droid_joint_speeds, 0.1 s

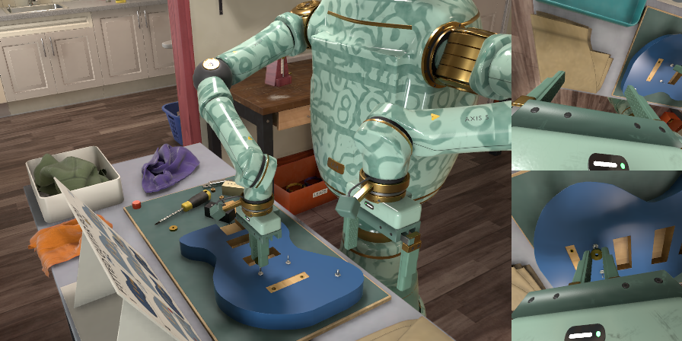R joints 81 -1 -112 81 -123 79 -115, 389 50 96, -1 0 -100, -1 -100 0, 20. L joints 114 77 -120 125 117 -95 75, 354 352 264, 0 -1 -100, -1 -100 1, 110. Torso joints 407. Base. Camera 818 800 733, -44 -78 -44, -86 51 -3

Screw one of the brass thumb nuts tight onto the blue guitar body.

[-0.03, -0.04, -0.02, -0.06, -0.04, -0.03, 0.02, 1.00, 0.00, 0.00, 0.00, 0.00, 0.00, 0.00, 0.00, 0.00, 0.000, 0.000, 0.000, 0.00]
